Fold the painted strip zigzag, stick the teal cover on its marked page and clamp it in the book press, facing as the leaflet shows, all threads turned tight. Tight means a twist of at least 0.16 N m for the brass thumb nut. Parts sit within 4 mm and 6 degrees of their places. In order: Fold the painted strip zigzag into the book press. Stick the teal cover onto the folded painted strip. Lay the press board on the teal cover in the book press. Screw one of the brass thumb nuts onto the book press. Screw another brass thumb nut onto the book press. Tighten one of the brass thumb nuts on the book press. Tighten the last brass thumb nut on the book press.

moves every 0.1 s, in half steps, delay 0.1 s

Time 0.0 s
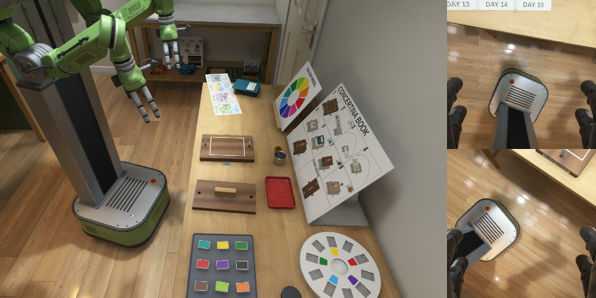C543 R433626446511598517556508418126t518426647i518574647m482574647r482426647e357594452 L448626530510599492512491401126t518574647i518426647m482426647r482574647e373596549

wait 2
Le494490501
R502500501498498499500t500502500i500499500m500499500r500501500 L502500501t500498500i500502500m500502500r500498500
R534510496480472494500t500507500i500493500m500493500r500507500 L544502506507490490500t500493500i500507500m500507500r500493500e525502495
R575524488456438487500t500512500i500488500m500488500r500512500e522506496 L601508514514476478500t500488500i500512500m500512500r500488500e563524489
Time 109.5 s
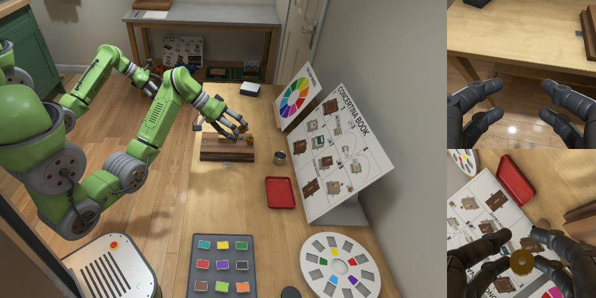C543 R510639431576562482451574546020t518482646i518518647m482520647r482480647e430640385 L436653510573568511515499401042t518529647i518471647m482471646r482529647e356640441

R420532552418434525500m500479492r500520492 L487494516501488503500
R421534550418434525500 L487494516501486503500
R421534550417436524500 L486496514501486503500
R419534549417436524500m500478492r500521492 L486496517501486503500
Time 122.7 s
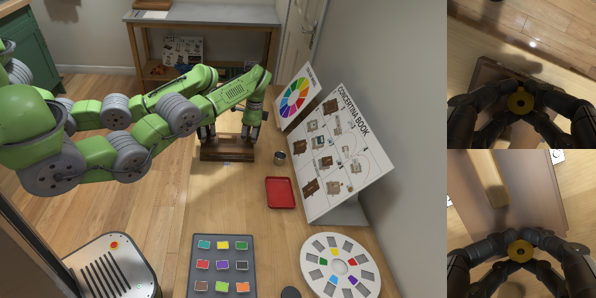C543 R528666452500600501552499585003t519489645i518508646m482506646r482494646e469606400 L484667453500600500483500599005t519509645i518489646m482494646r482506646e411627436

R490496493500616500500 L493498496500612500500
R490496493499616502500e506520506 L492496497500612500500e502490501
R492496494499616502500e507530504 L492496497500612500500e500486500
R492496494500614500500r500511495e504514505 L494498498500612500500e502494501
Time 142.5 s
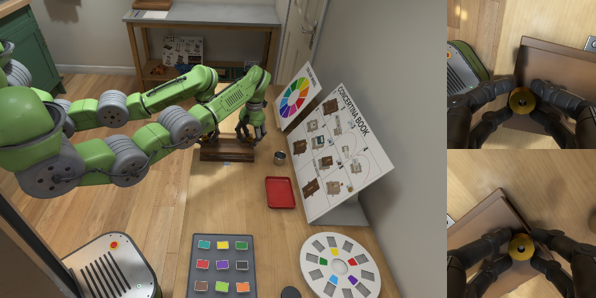C543 R527667451500600500592500462021t518481647i518518646m482518646r482482646e469614400 L484667452500600500592500540019t518517647i518482646m482482646r482517646e410623436

R497498498500376500500 L497498501500378500500
R496498499500376500500t500501500 L497498501500378500500
R497498498500376500500i500499500 L497498501500378500500
R497498498500376500500 L496498499501380498500
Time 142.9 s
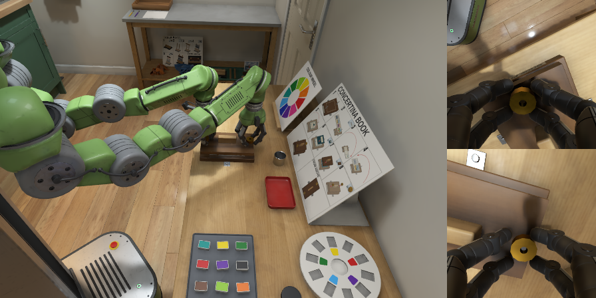C543 R527667451500600500587500549019t518483647i518518646m482517646r482483647e470617400 L484667452500600500527500596018t518517647i518483646m482483646r482517646e409617436

R497496498500376500500 L496498499501380498500
R496496499500376500500 L496498499500378500500
R496498499500376500500 L497496501500378500500
R496498499498376499500 L498498499500378500500
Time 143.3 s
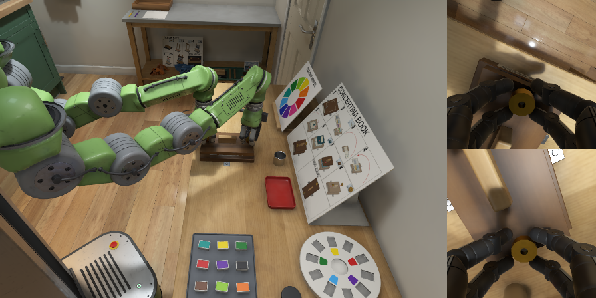C543 R527667451500600500517500599018t518483647i518517646m482517646r482483647e470619401 L484667452500600500443500582018t518517647i518483646m482483646r482517646e408612436

R496498499498376499500 L498500499500378500500
R496498499500376500500 L497498501500378500500
R497498498500376500500 L496498499501378498500
R497496498500374500500 L496498499501378498500
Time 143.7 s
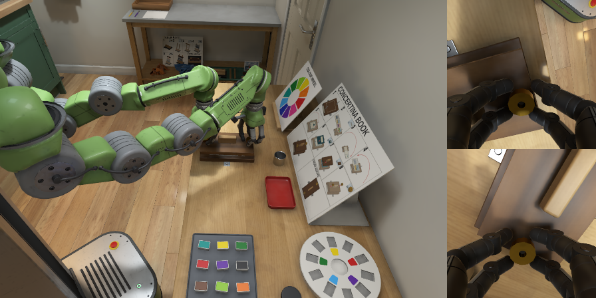C543 R527667451500600500434500575018t518483647i518517646m482517646r482483647e470621401 L484667452499600500400499509018t518517647i518483646m482483646r482517646e409612435

R495498497500376500500 L496498499499378497500
R495498497501376498500 L497498501498378499500
R496498499501376498500 L497498501500378500500
R496498499498374499500 L497498501500378500500
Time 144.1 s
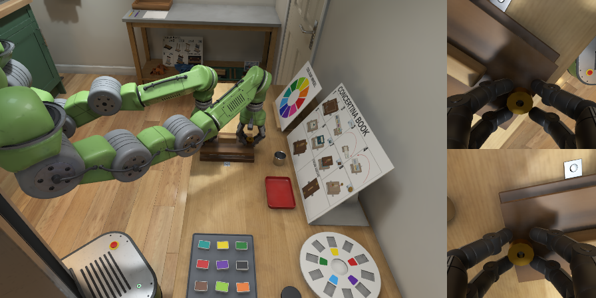C543 R527667451500600501400500495018t518483647i518517646m482517646r482483647e471622401 L484667452500600500430500429018t518517647i518483646m482483646r482517646e409612436

R496498499498374499500 L497498501501378498500
R497496498500376500500 L496500499501378498500
R497496498500376500500 L497498498500378500500
R497496498501384498500 L497498498500386500500
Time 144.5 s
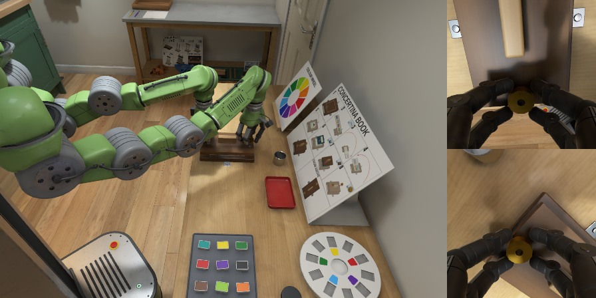C543 R527667451500600500442500419018t518483647i518517646m482517646r482483647e471622401 L484667452500600500510500400018t518517647i518483646m482483646r482517646e408612436

R496498499501424498500 L497498501500426500500
L497498501500470500500
R496496499500496500500 L497498501
hold
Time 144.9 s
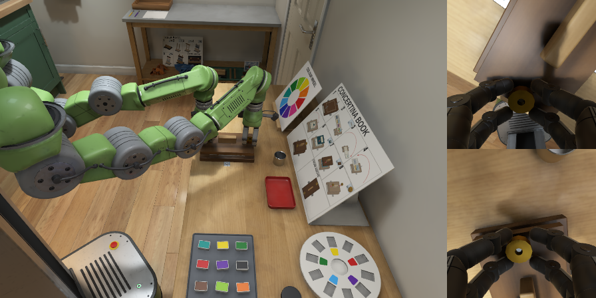C543 R527667451500600500483500401018t518483647i518517646m482517646r482483647e471623401 L484667452499600500552500414018t518517647i518483646m482483646r482517646e409612436

hold
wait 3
L497500501
hold
hold
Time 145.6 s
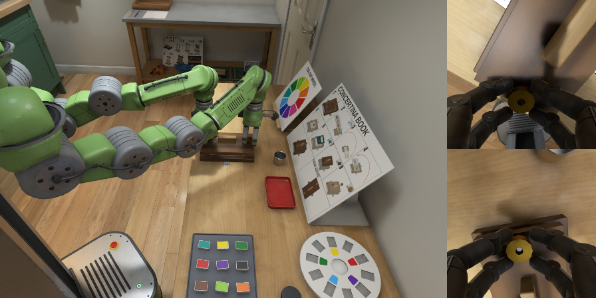C543 R527667451500600500483500401018t518483647i518517646m482517646r482483647e471623401 L484667452499600500551500414018t518517647i518483646m482483646r482517646e409612436

hold
Rt500505500i500495500m500495500r500506499 Lt500494499i500504500m500504500r500496500
R495498497500502500500 L498498499501502498500
Rt500505500i500495500m500495500r500506500 L498498499501504498500t500494499i500504500m500504500r500495500
R495498497500504500500t500499499i500495500m500495500r500505500 L496500499500504500500t500496500i500504500m500505500r500495500
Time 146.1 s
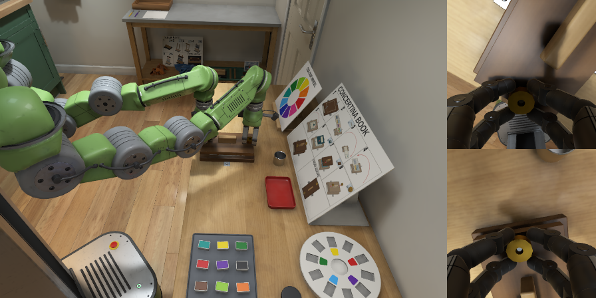C543 R527667451500600500482500402012t519486647i518513647m482513646r482487646e471623401 L484667452500600500551500414010t518512646i518486646m482486646r482514646e409612436

R495498497500506500500t500499499i500495500m500495500r500499500 L496500499500504500500t500496500i500504500r500495500
R495498497500514500500i500495500m500495500 L496498499500514500500t500501500i500505500m500505500r500495500
R497498498500550500500i500501500m500495500 L496498499500550500500i500505500m500502500r500495500
R496498499500590500500t500503499i500497499m500498499r500505499 L496500499500588500500i500506500m500499500r500494500
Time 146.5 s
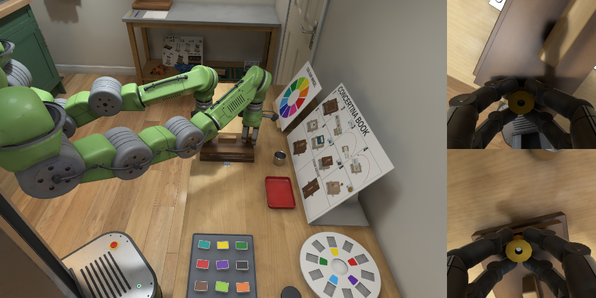C543 R527667451500600500466500406009t519484647i518509647m482508647r482486647e471623401 L484667452500600500536500407007t519511646i518488647m482490647r482509647e409613436

R496498499500612500500t500506498i500492496m500493496r500510497 L497500498500610500500i500507499m500499500
R497498498500616500500t500509497i500487494m500488494r500514495 L498500499499614502500t500498500i500505498m500504499r500495498
R497498498500616500500t500508497i500488494m500488494r500513494 L498500499499614502500t500494498i500510495m500510496r500491495
R498496496500616500500m500487494r500513494 L497500498500614500500t500491497i500515493m500514494r500487493
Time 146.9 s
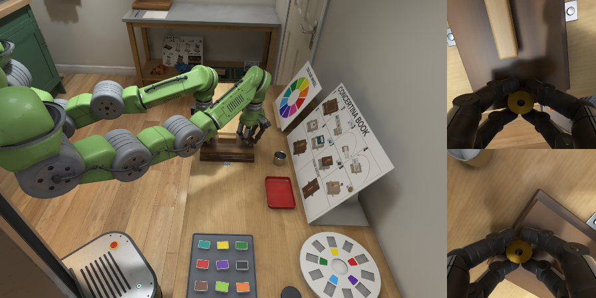C543 R527667452500600501408500460003t519488646i518506645m482506646r482490646e470622401 L484667453500600500458500409005t519511646i518490648m482491647r482507647e409617436

R498496496500618500500t500507497i500488495m500488494 L497500498500614500500t500492496i500515492m500513494r500485492
R497496493500618500500 L497498498500614500500t500492497i500516493m500513495r500485493
R497496493500616500500r500512495 L497498498500614500500i500515494r500486494
R497496493500616500500 L497498498500614500500
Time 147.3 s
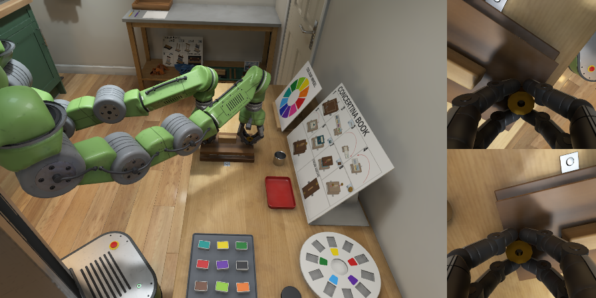C543 R527667452500600501409500541000t519490645i518505645m482506646r482491646e470620401 L484667453500600500405500469001t519508646i518491647m482493646r482506647e410621436

R498496492500616500500 L497498498500614500500t499494497
R497496491499616502500 L497498498500614500500
R497496491499616502500 L495498497500614500500
R494496491500616500500r500512495 L495498497502614501500
